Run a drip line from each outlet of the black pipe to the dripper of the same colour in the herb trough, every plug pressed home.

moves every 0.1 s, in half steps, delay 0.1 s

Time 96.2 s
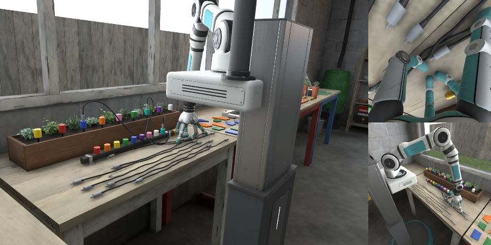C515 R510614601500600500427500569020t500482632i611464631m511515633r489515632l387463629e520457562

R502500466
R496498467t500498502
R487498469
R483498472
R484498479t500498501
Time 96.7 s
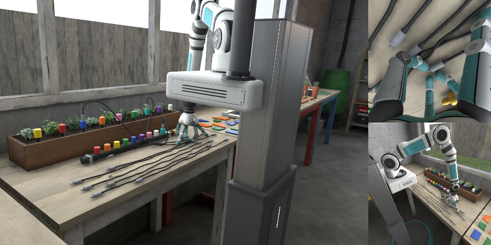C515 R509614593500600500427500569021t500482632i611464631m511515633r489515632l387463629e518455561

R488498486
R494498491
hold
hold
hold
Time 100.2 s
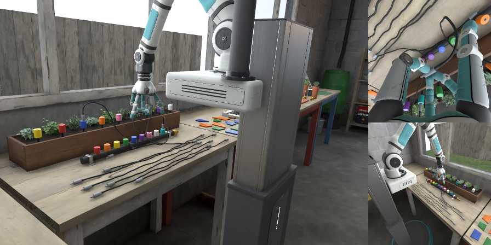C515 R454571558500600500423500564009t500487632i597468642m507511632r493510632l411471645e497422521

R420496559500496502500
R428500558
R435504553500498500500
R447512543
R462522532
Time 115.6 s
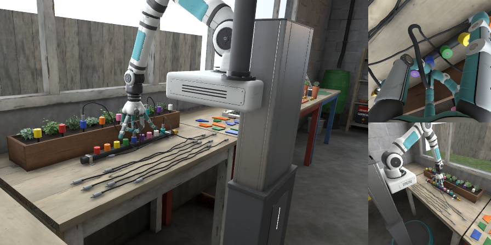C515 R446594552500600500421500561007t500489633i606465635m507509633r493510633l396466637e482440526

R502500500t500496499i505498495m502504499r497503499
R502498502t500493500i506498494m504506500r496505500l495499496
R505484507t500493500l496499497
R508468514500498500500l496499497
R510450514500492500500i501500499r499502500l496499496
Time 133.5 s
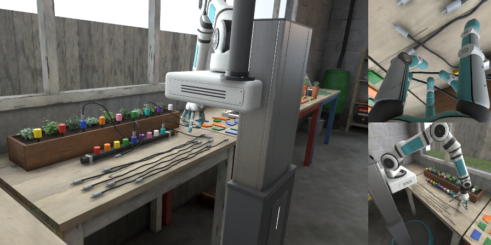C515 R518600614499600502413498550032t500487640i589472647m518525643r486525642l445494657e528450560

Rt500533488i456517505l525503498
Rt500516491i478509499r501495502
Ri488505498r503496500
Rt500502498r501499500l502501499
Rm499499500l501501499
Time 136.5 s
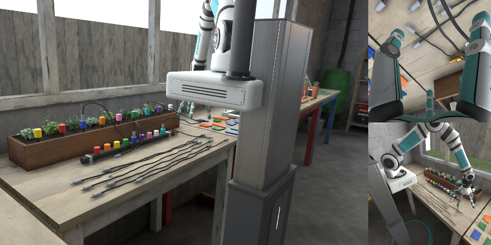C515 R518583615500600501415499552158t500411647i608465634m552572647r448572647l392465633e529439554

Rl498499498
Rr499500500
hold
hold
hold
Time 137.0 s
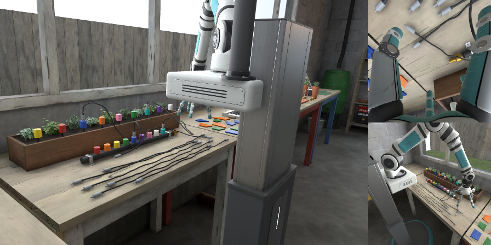C515 R518583615500600501415499552158t500409646i612463629m552573647r447573646l392465634e529439554

hold
hold
R504496476t500503500m499498500r502497500l495498495
R508496455500502500500t500507500m497495500r504494500
R513492431t500510500m495493500r506492500
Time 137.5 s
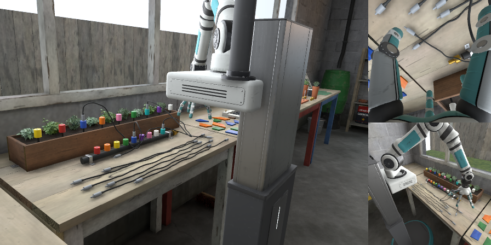C515 R519583612500600501415499552158t500411646i613463629m552572647r448571646l392465633e529438553

R515492415500504500500t500511500m494492500r506492500l496499496
R513492405t500510500m494491499r506491500
R508494402500502500500t500507500m494491499r507491500
R495494404500502500500t500505500m494491500r507491500
R485496406498504500500t500505500m494492500r507491500
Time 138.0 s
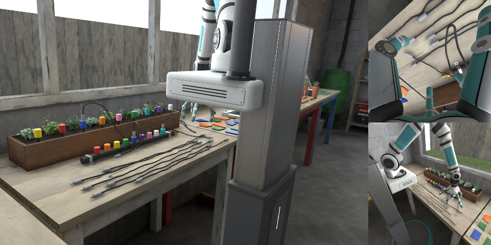C515 R521581589500600501416499555130t500426647i613463629m543558646r457558646l391464633e530428545

R472498408t500506500m493491500r507491500
R461500412500502500500t500507500m493491500r507490500
R450502416500504500500t500508500m493490500r507490500
R445504421t500508500m493490500r507490500
R443504423498502502500t500509500m493490500r507490500
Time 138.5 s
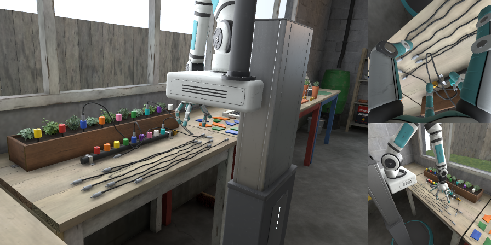C515 R511582565500600501418499557101t500436647i613463629m533546647r468545646l391464633e523422537

R443502423498502502500t500509500m493490499r507490498
R443502423500504500500t500508500m493490495r507490494
R443504423t500509500m493491491r507491490
R443504423500502502500t500510500m493491489r506491488
R445504423498504502500t500511497m494492490r506492491
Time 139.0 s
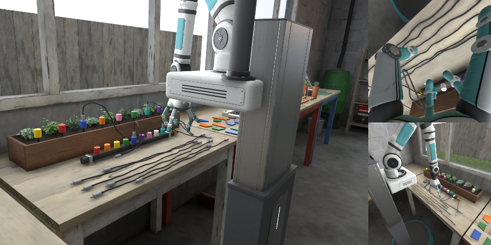C515 R496583545500600501419500559068t500449647i613463629m522531640r478530639l391465633e509420528

R445504423t500511493m494492494r506492495
R443504423500504500500t500511489m494491497r507491498
R443504423t500511489m494492499r507491500
R443504423500502502500t500511492m497496500r503496500
R445504423498504502500t500510496m497496500r503496500
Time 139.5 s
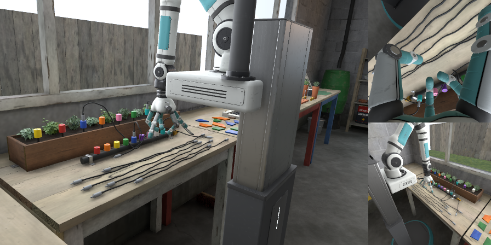C515 R480584524501600501421500561036t500467635i613463629m514519633r487518633l391465633e496421516

R445506423t500508499m498497500
R443506424500504500500t500506500m498497500
R438506428t500505500
R435508433498504502500m499500500
R432512439t500504498i499501501m498497498r502497498l497499497
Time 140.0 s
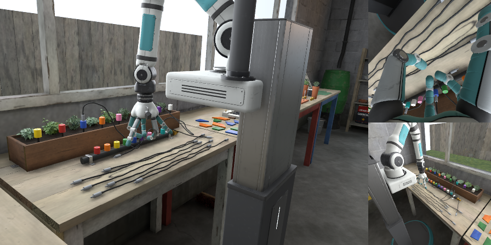C515 R464586504501600501423500564024t500478633i613463629m511515633r489515633l391465633e485423500

R426516448t500501500i500500501m500499500r499500500l496499496
R421520455t500501499m500499499r500499499
R422524461500502500500t500504498i498501502m498497498r502498498l498499498
R425530468t500501501i500501500m500501501r500501501l496499496
R439536477t500501500m499500500r501500500l497499497
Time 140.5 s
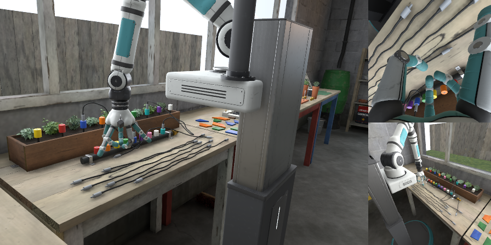C515 R443591491501600501424500565018t500482631i612464630m510513631r490513631l391465633e475430489

R458540484t500499502i502499499m501502502r499502502l497499498
R479538492m501501501r499501501
R494530497l496499496
R502516500
Rl498499498
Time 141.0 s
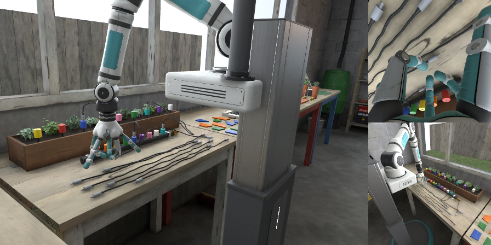C515 R435601488501600501424500565021t500481633i612463630m511514633r490514633l388464630e466441486

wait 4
R504498501
hold
hold
hold
R495504495
R484512489500502502500
R474522485
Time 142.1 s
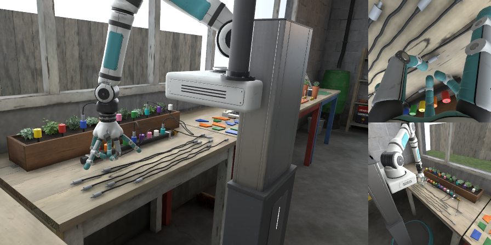C515 R434602488500600500424500565021t500481633i612464630m511514633r489515633l387463629e466442486

R469526482
R469526480498502500500
R475526483
R483526491500502502500
R493524495
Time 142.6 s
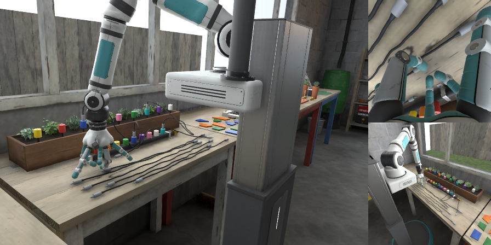C515 R426609483500600500425501567021t500481633i612464630m511514633r489515633l387463629e461450483

R498520498
R502514498
R510506500
R518502499i501500499
R526500505
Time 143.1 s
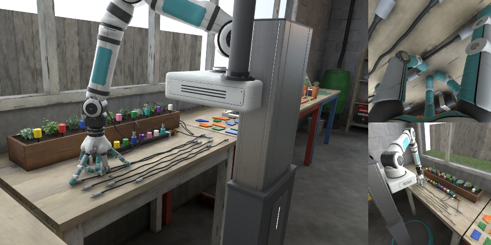C515 R425614482499600500426500567020t500482633i612463629m511514633r489515633l387463629e459454483

R529498509
R528498515
R525498519
R517496519
R514498515
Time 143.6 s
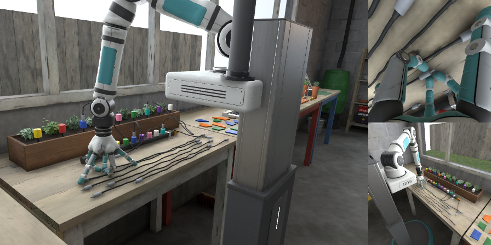C515 R432614485500600500426500567020t500482632i611464630m511514633r489515633l387463629e460453485

hold
R504498503
hold
hold
Rt500502500m499498500r501499500
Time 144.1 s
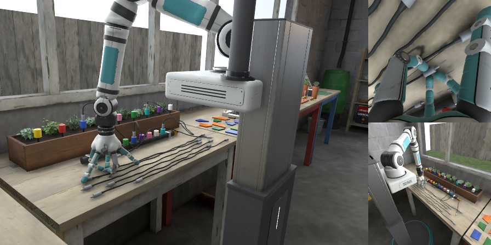C515 R433614487500600500426500567020t500481633i611464630m511514633r489515633l387463629e460452486

Rt500505500m497496500r503496500
R502500500
Rt500505500m497496500r503496500
Rt500501500r503496500
Rt500503498i501500499m498498498r501498498l501500501
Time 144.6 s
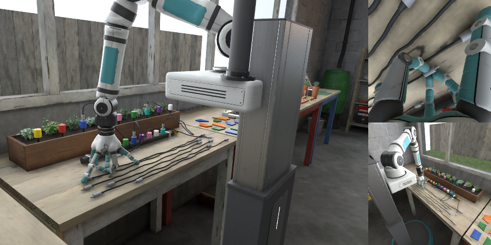C515 R433614487500600500426500567013t500485633i611464630m508511633r492511633l387463629e460452486

Rt500507496i499501501m496495496r503495496l505502505
Rt500510493i495502504m494492493r505493493l506502505
Rt500510493i493502506l506502505
Ri492502506l506502505
Ri495502504l506502505
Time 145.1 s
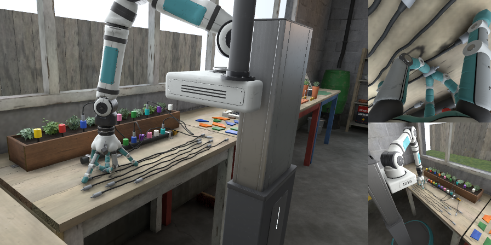C515 R433614487500600500426500567009t500487632i607465635m507510633r493510632l392465634e460452486

R504498501i495502504
R504496501l506502505
R502484500
R500468500i497501502l506502504
R494446499
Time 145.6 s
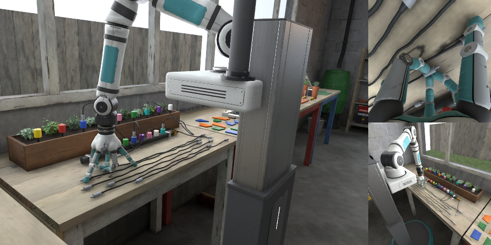C515 R433612487500600500426500567009t500487632i601467639m507510633r493510632l397467638e461451486

R487430496
R477414494500498500500i499500501l503501502
R470406495i498501501l505501503
R457406500500498500500
R446412508500496500500
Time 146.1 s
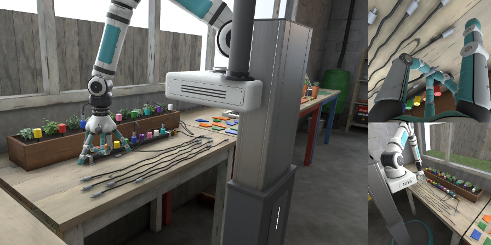C515 R428593486499600500425500566009t500487632i599468641m507510633r493510632l403468642e469437485

R434424518i497501501
R426434527500498500500i496501502l501501500
R420444536500498500500
R418450540500496500500i495501502l501501500
R416454540l503501501
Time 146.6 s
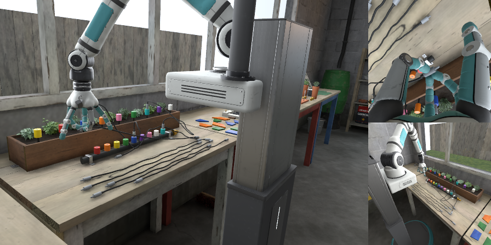C515 R409574491499600500423500564009t500487632i594470643m507510633r493510632l407470644e474432487

R416456540500498500500
R415460541500496500500i498501501l503501501
R417468542
R426498535
R440528528502498502500
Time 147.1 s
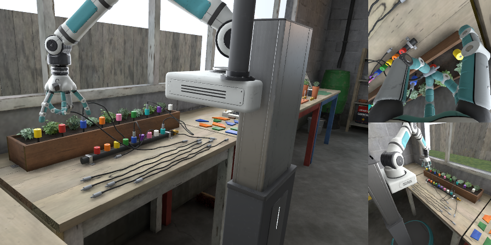C515 R386563502500600499422501562009t500487632i589471645m507510633r493510632l411471645e468440492

R466548518
R488552508500498502500
R500544502
R504532501
R504516499
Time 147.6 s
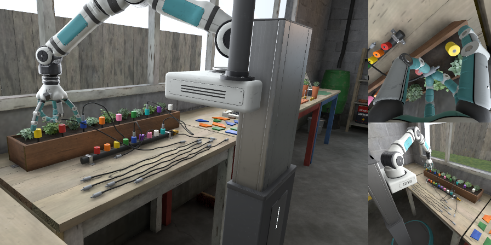C515 R377575506500600499421500561009t500487632i589471645m507510633r493510632l411471645e460454494

hold
R502496500
hold
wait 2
R502506498
R502516498502500500500t500507495m496494495r504494495
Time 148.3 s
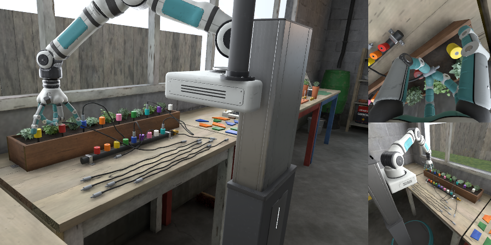C515 R377577506500600499421500561009t500487632i589471645m507510633r493510632l411471645e460455494

R502520498
R504518501m497494495r504495496
R508516503t500506496r503495497
R507516505
R507512507m497493495
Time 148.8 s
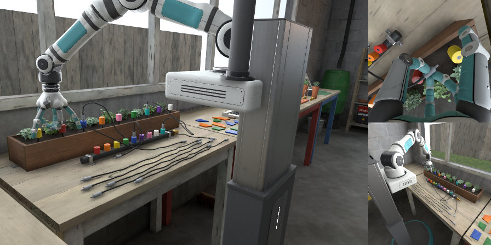C515 R377581506499600501421499561009t500487632i589471645m506511633r494510631l411471645e459458494

R507508507
R505496505
R504486501500498498500
R502474498509494496500
R501466494518488491500
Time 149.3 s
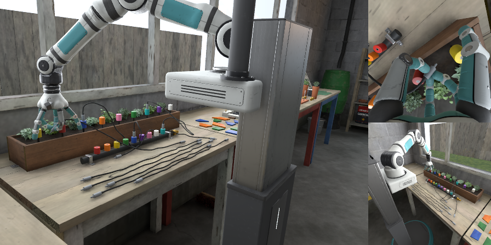C515 R377581507500600501421500561010t500487632i589471645m506511633r493510632l411471645e459458494

R501458492525484488500
R503458492529484487500
R506460499531484487500
R511466508531482485500
R513476517529482485500
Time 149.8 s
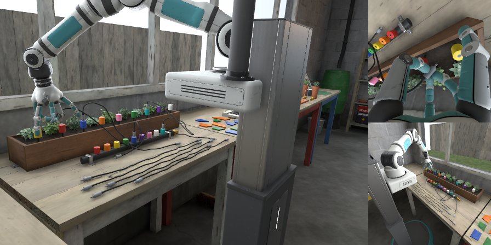C515 R377572506509597523413496549010t500487632i589471645m506511633r493510632l411471645e459456487

R516486521529484485500
R516494521531484487500
R513498519531482487500
R512502514531482485500
R512502512529484487500
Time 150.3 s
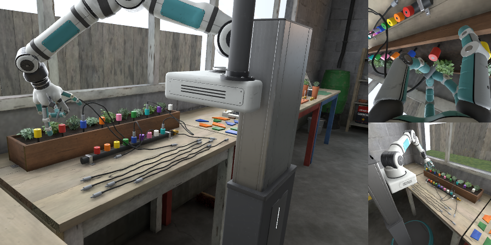C515 R380568512514585550406496533010t500487632i589471645m506511633r493510632l411471645e457459481

R508500512525486488500
R508500510520488491500
R505500505511494496500
R506498501504498499500
hold
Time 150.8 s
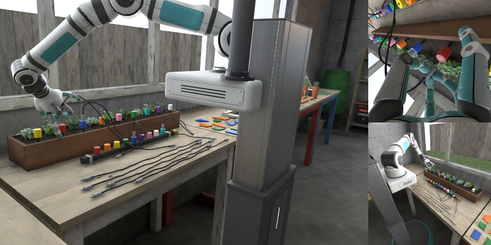C515 R382569515515572568402500522010t500487632i589471645m506511633r493510632l411471645e456464477

hold
hold
R502504500502500502500
R502510500504500503500
R502512498506500503500
